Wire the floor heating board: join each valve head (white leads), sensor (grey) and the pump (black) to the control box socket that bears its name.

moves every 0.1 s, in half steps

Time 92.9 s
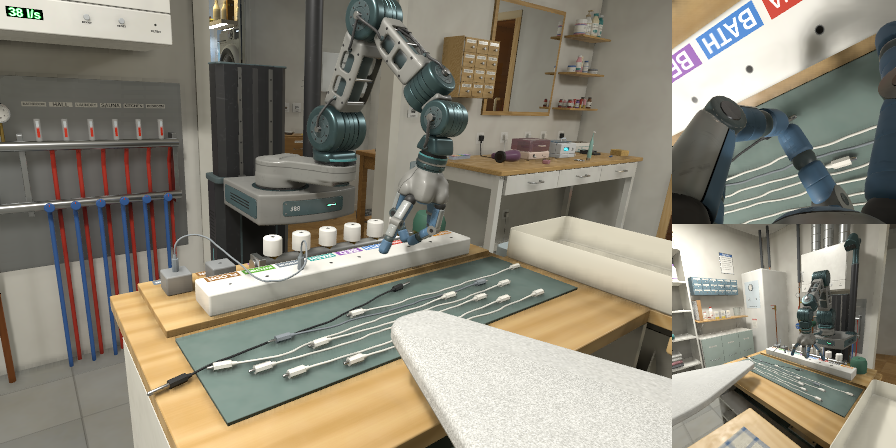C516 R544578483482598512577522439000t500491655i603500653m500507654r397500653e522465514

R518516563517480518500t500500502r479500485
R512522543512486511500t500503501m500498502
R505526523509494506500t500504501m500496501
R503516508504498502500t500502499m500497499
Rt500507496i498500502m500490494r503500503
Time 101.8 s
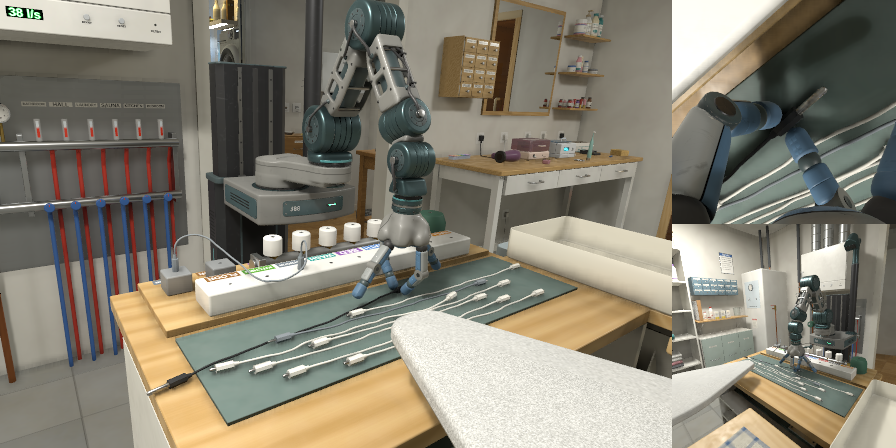C516 R538599465500600500566500425012t500484657i624500638m500515657r376500638e519471496

Rt500507497i494500505m500491496r506500505
Ri493500506r507500506
Ri493500505r507500505
Rt500504498i493500505r507500505
Ri493500505r507500505
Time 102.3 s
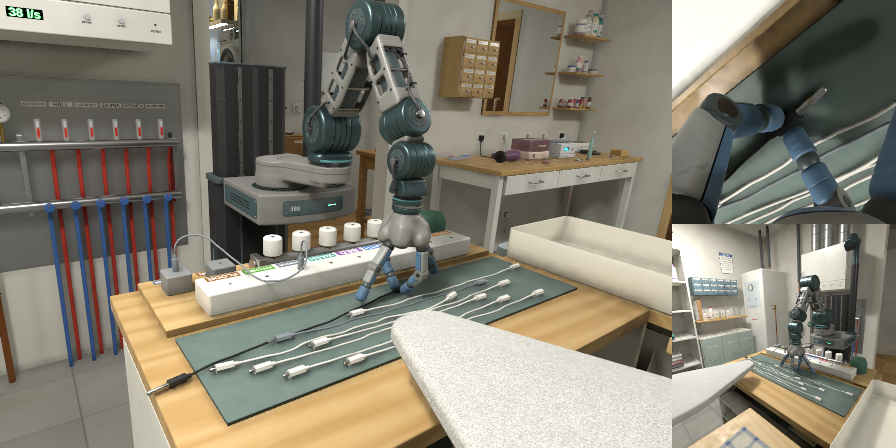C516 R538599465500600500566500425007t500487656i614500646m500513656r386500646e519471496

Ri493500505r507500505
Ri493500505r507500505
Ri493500504r507500504
Ri493500504m500493496r507500504
R500498500t500505498i492500504m500490495r508500504
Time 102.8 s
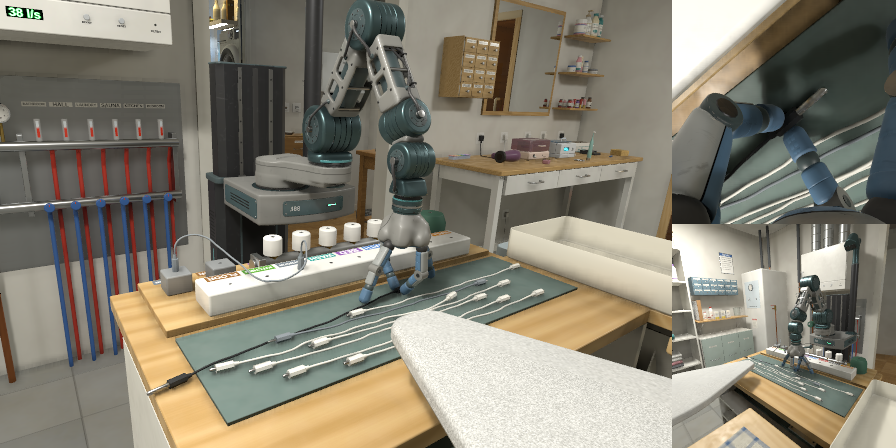C516 R538599465500600500566500425007t500487656i603500653m500513656r397500653e519471496

R500494500i493500504r507500504
R500482500t500506497
R498470501
R498450501
R502430503501498502500
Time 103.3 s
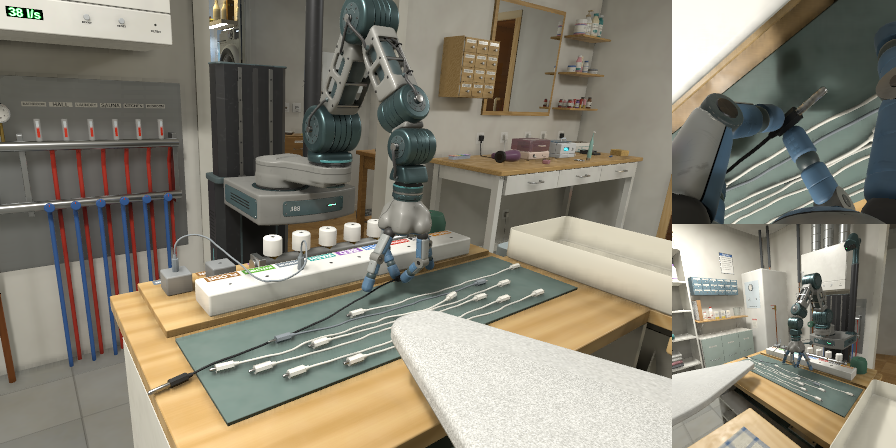C516 R538590465500600500566500425007t500487656i598500656m500512656r402500656e516468500

R509422521504492507500
R520434549512486514500
R530456574516480521500
R536480587519476526500
R536500587521474524500
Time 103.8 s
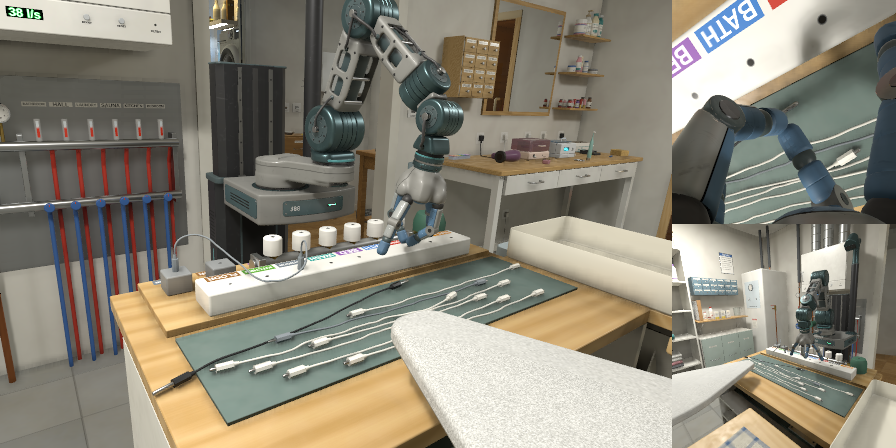C516 R544578482484598510576519438000t500491654i598500656m500507653r402500656e518464513

R531510580520476523500t500499503i527500482m500503504r474500482
R524516566517482518500
R518522546512488511500t500501502m500501503r479500485
R508526523508494504500t500504501m500497501
R503524508t500503500m500498500
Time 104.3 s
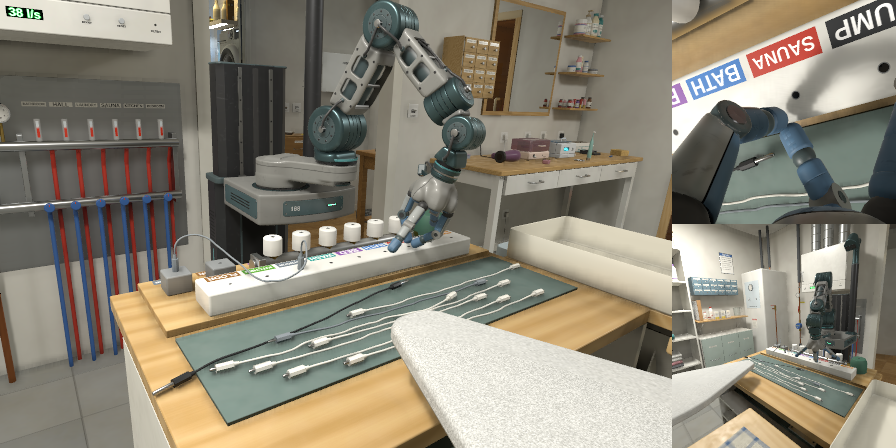C516 R548583494471594518580534450000t500492658i624500638m500508658r376500638e530468514

R501514502t500503498i499500500m500494497r501500501
R500504500500500500500t500505497i496500503m500491496r505500504
Rt500504498i494500505m500494497r506500505
Ri495500504r506500505
R500500500t500503499m500496498r504500504
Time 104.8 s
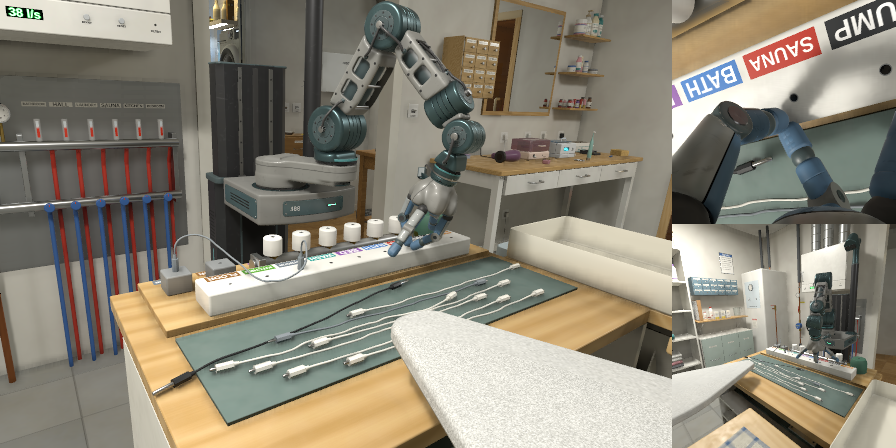C516 R548584495471594518580534450000t500492657i618500643m500507658r382500644e531469513

Rt500498499i501500499m500501499r499500500
Rt500492500i505500496m500509500r495500496
Rt500489500m500512500r493500494
Ri505500496
hold
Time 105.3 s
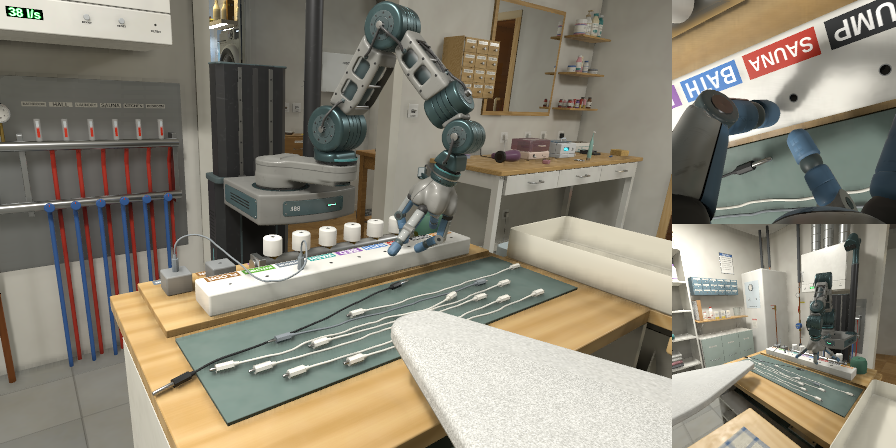C516 R548584495471594518580534450018t500481657i623500639m500518657r377500639e531469513

hold
hold
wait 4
R499484498
R497450495497504499500
R487426487492512496500
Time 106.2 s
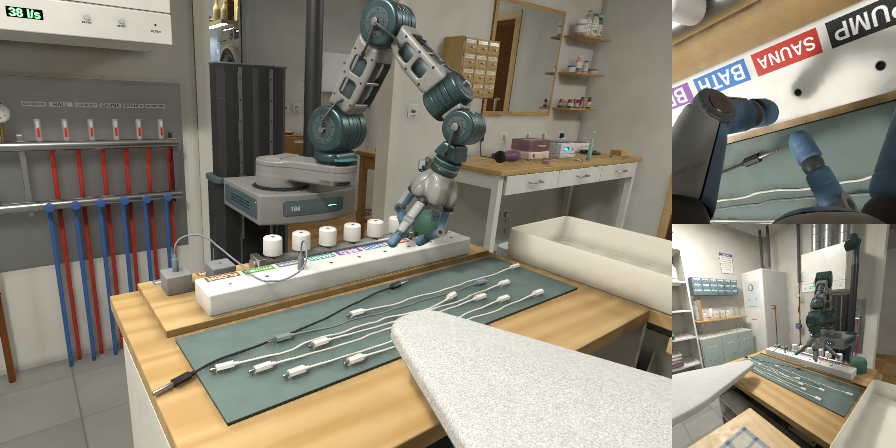C516 R548577494472594517579533448021t500481657i624500638m500520658r376500638e528467515

R471428471485524488500
R457442457480538484500
R447462446477548484500
R443476439477552484500
R440486434480556484500
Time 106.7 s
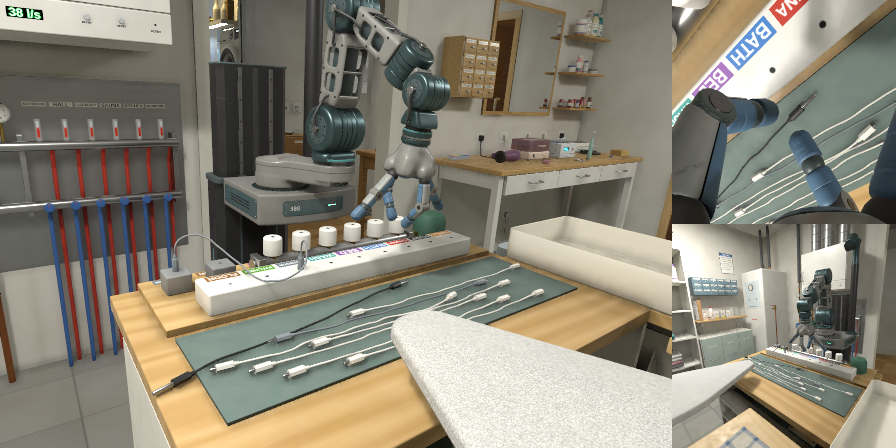C516 R536566480491599506555510417021t500481657i624500638m500520658r376500638e509460524

R438492431486560486500
R438496431491560489500
R436498429493562493500
R438500428495562496500
R437502427497562499500
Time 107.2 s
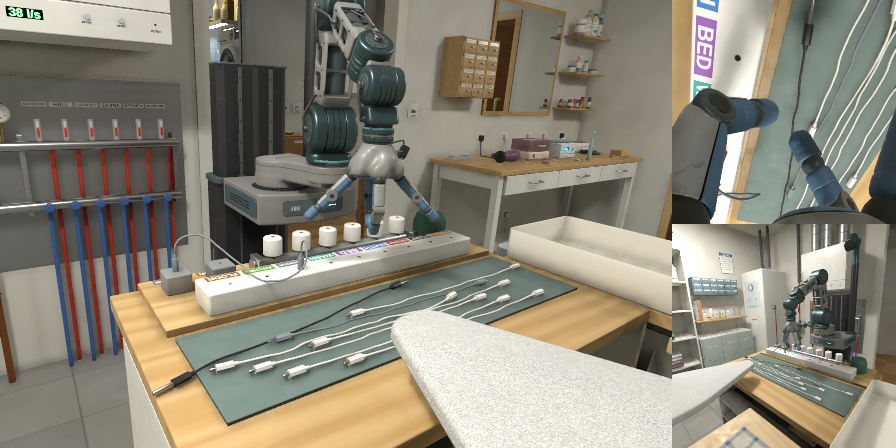C516 R520565462500600501502501400021t500481657i624500638m500520658r376500638e501459519

R437504427498562501500
R435504428498562501500
R435506428497562499500
R435506428497562499500
R437508427500562500500
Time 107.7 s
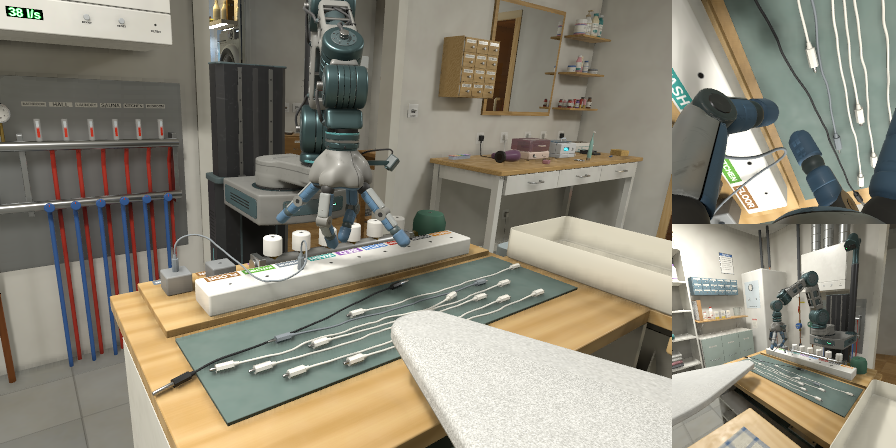C516 R502567443500600500447500415021t500481657i624500638m500520658r376500638e497462504

R437508427500564500500
R437510427498562501500
R436510429498562501500
R436510429498562501500
R435512428498562501500
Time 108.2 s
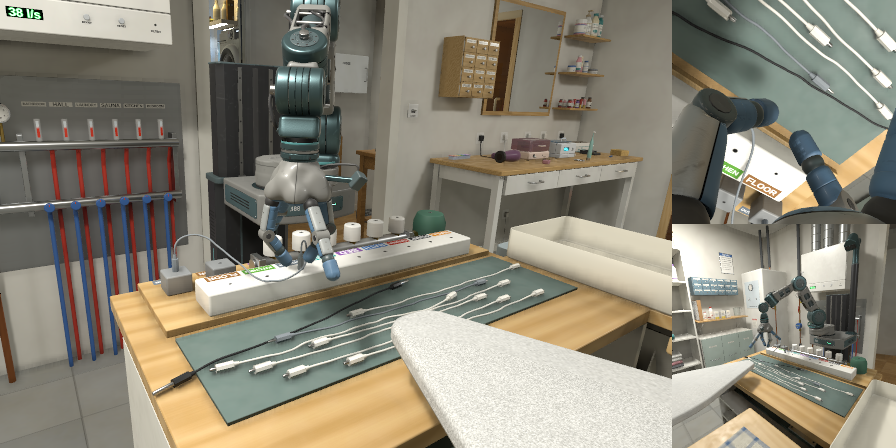C516 R485569423500600501409500459021t500481657i624500638m500520658r376500638e490468487

R437512427497562499500
R438514428499562498500
R438516428498562501500
R438518428498562501500
R438520428498562501500
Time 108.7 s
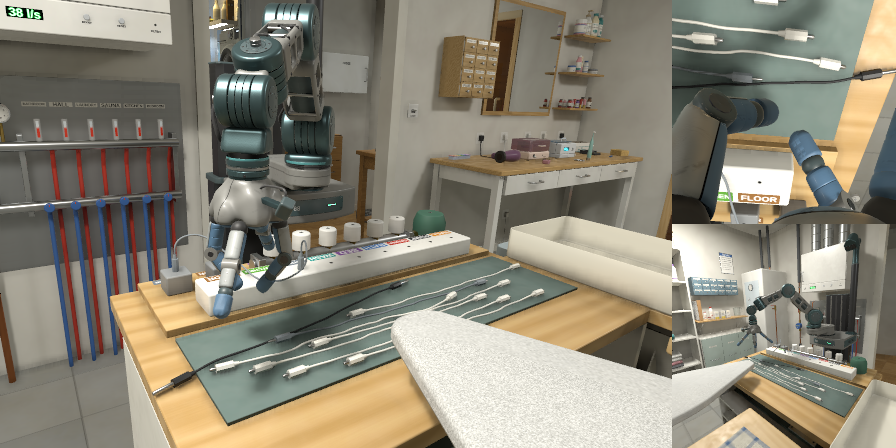C516 R469573404500600501401500516021t500481657i624500638m500520658r376500638e480478471

R446518440497552499500
R471512467497528499500
hold
hold
hold
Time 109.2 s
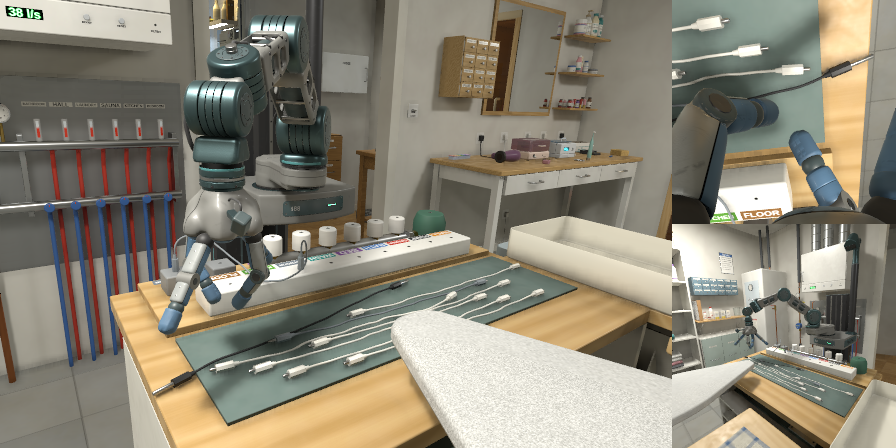C516 R463576398500600500406500533021t500481657i624500638m500520658r376500638e475484464

R474516472500524500500
R451532444500548500500
R445556438500550500500
R458570451500540500500
R478570474498524501500
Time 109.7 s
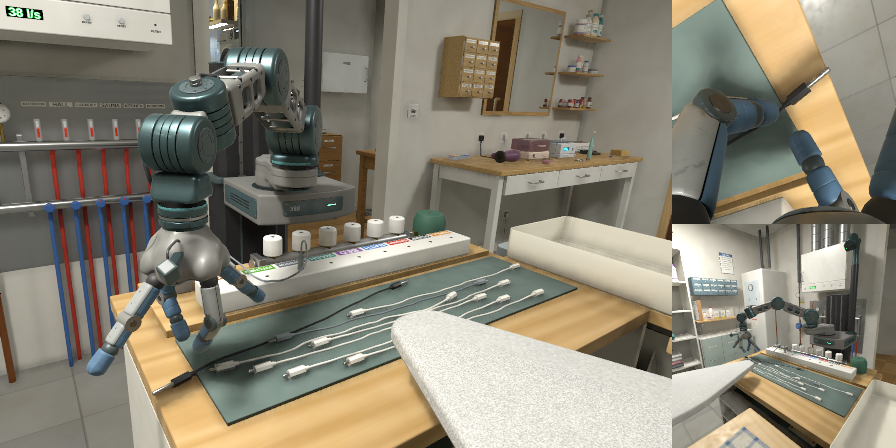C516 R453588387500600501423499563021t500481657i624500638m500520658r376500638e467499454

R489562488497510499500
R498538497
R502514499498500501500
hold
hold
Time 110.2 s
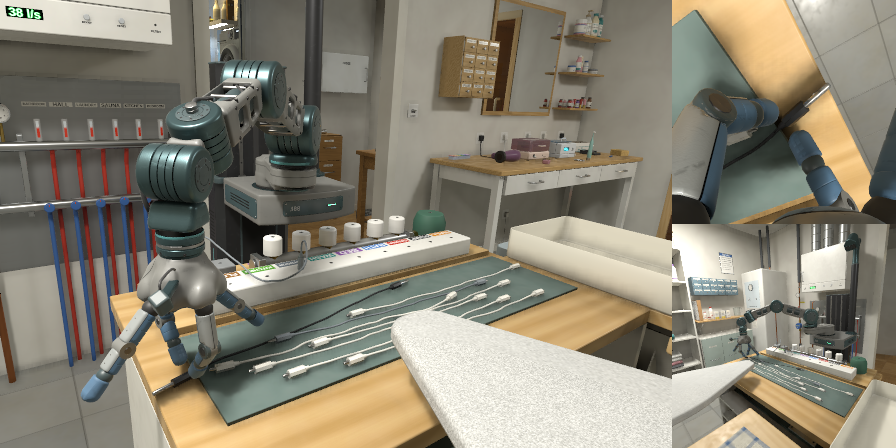C516 R452595386500600500424500565021t500481657i624500638m500520658r376500638e465504452

hold
R495512503
R492524506
R491530504
R496524501
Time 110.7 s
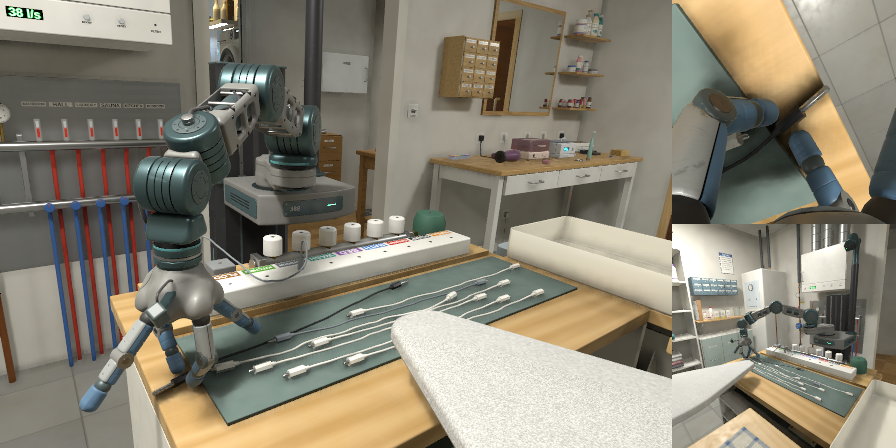C516 R451599387500600500424500565021t500481657i624500638m500520658r376500638e465505451

R500514500
hold
hold
Rt500505500m500495500
hold
Rm500495500
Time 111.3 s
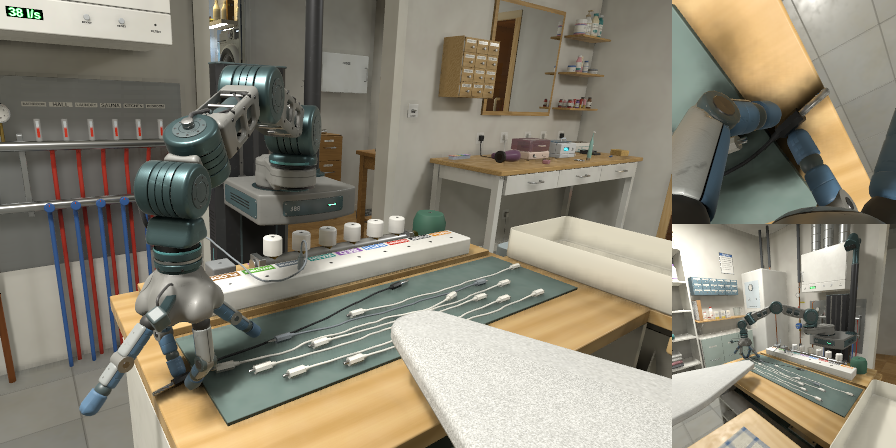C516 R451600386500600500424500565014t500484657i624500638m500517657r376500638e465506451

Rt500502499i499500501m500496498
Rt500503499i496500503m500495498r503500503
Ri495500504r505500504
Ri494500505r505500504
Ri494500505r504500504
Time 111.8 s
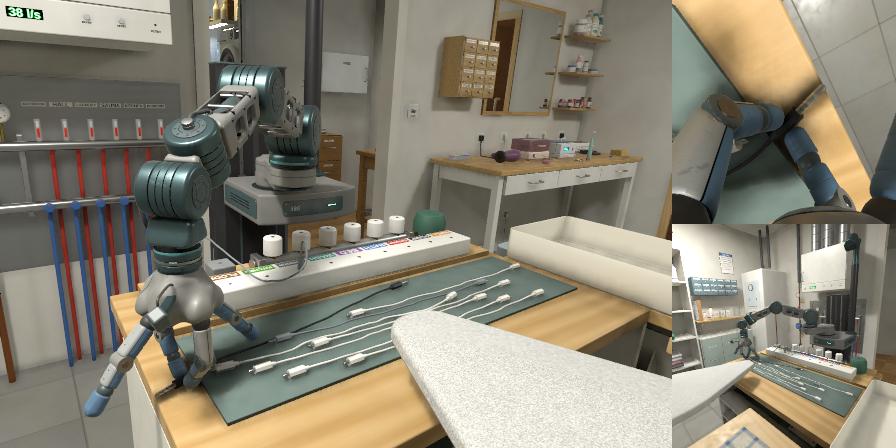C516 R451600386500600500424500565009t500487657i620500642m500514657r381500642e465506451

Ri494500504r507500505
Ri494500504
Ri496500503r503500502
Rr502500502
hold
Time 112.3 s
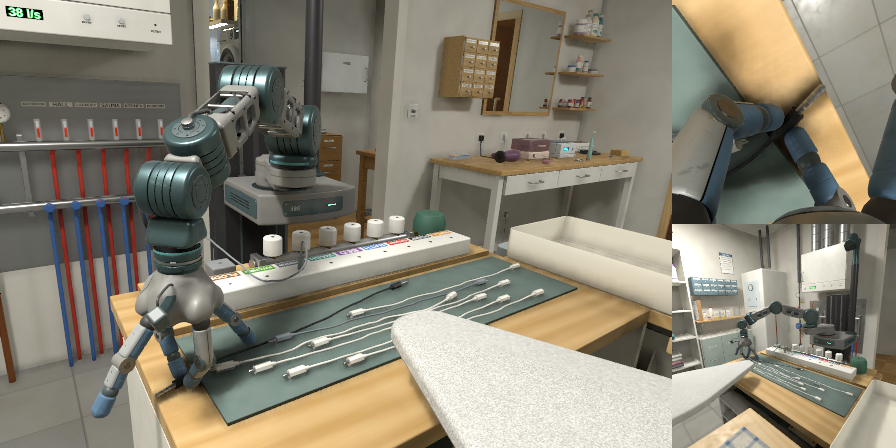C516 R451600386500600500424500565009t500487657i612500647m500514657r386500647e465506451

hold
R500498500r498500498
R500490500r496500497
R500476500
R501468504
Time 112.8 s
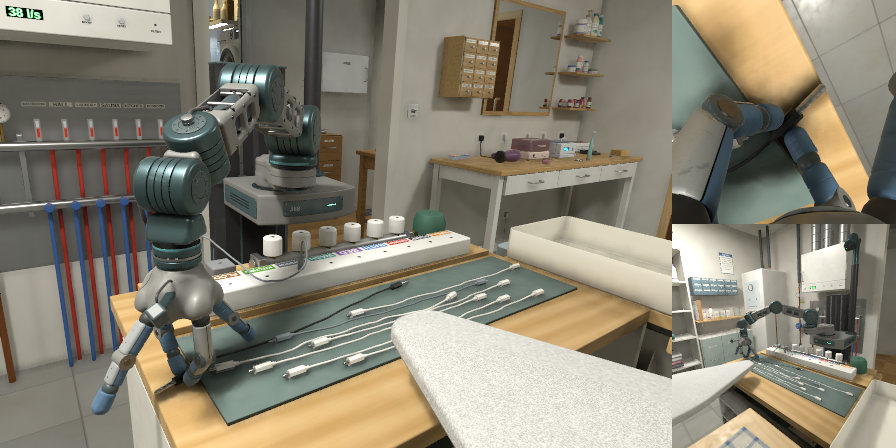C516 R451598386500600500424500565009t500486657i612500648m500514657r385500646e465505452

R506478520500504500500
R510492537500510500500
R513498544500512500500
R513498544500512500500
R512500543502510499500
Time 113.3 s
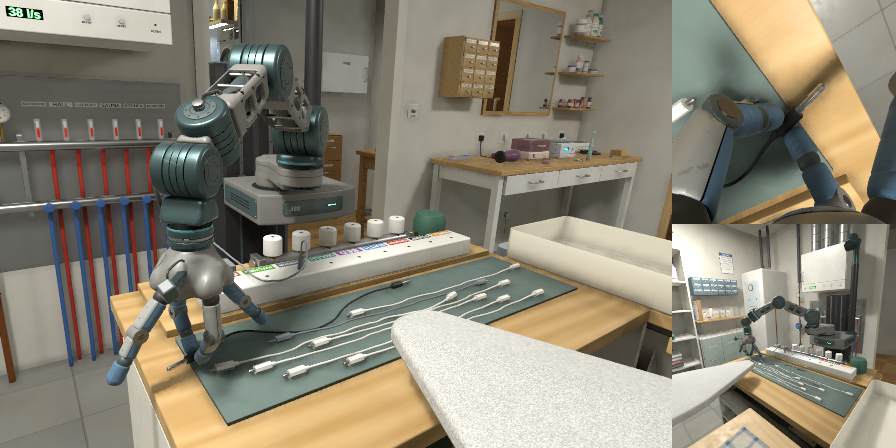C516 R453595394500600500429500570009t500486657i612500648m500514657r384500645e468496457

R512500540502510499500
R508508526
R502516511501502502500
R498518501
R499514498
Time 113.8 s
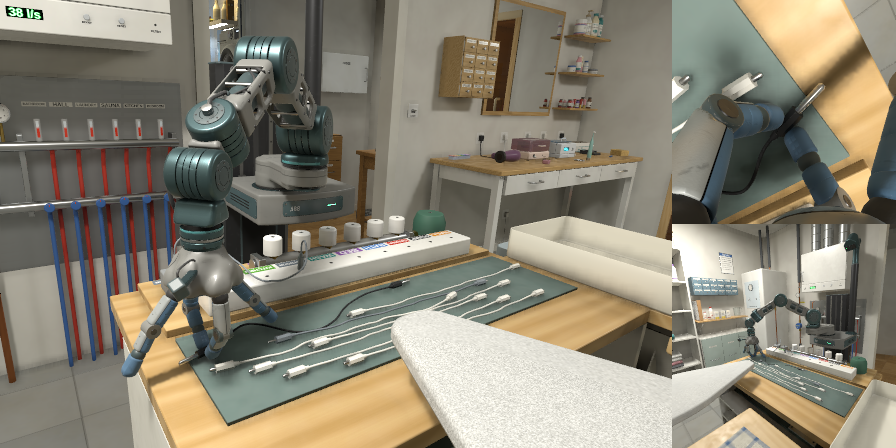C516 R455598401500600500433500574009t500486657i612500648m500514657r384500645e470494459

R500506500
hold
hold
hold
hold
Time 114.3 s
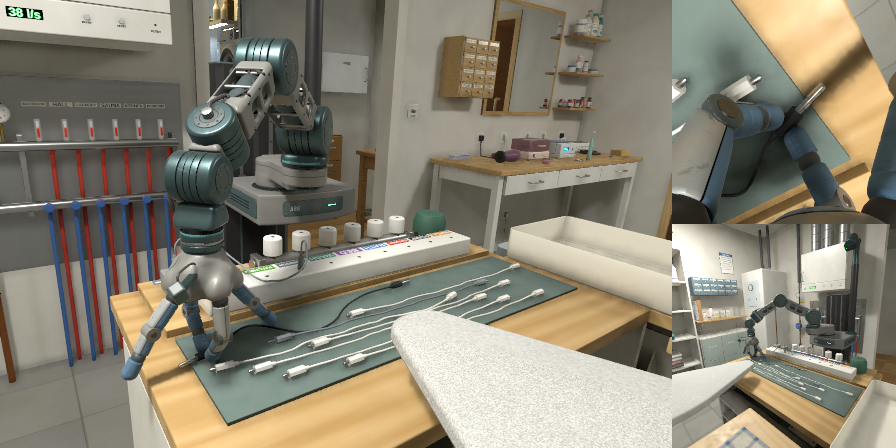C516 R455598401500600500433500574009t500486657i612500648m500514657r384500645e470494459

Rt500501499m500498499
Rt500499500m500499500
Rt500498500m500502500
Rt500496500m500505500
Rt500489500i503500498m500512500r498500498
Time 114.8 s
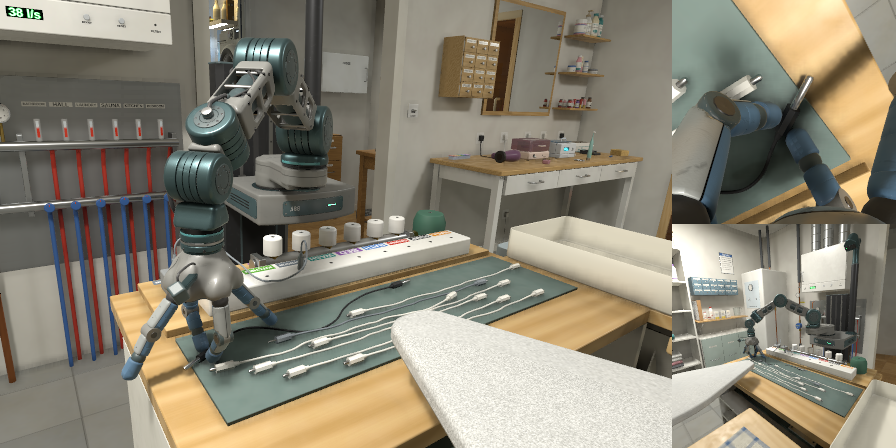C516 R455598401500600500433500574016t500483657i612500648m500517657r384500645e470494459

Rt500479500i508500494m500522500r495500496
Rt500477500i509500493m500525500r494500495
Rt500481500i508500493m500519500r495500495
Ri505500495
Rt500496500i503500497r498500498
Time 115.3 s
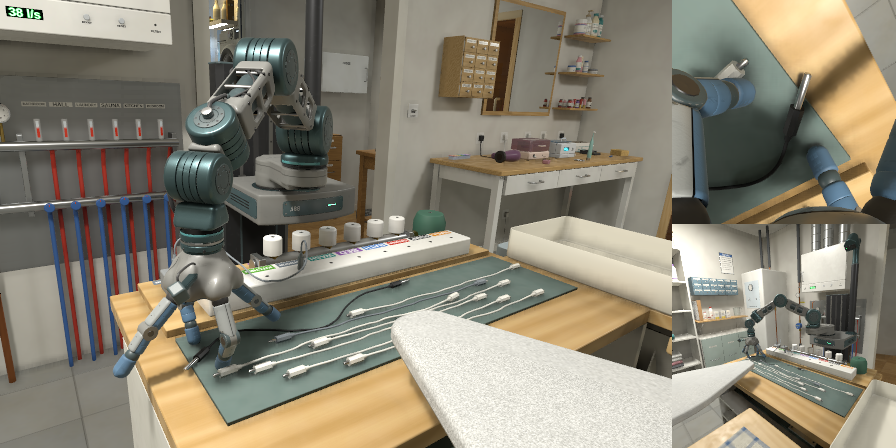C516 R455598401500600500433500574070t500455657i622500639m500544657r377500639e470494459

hold
Rr499500499
Ri501500499
hold
R500478500
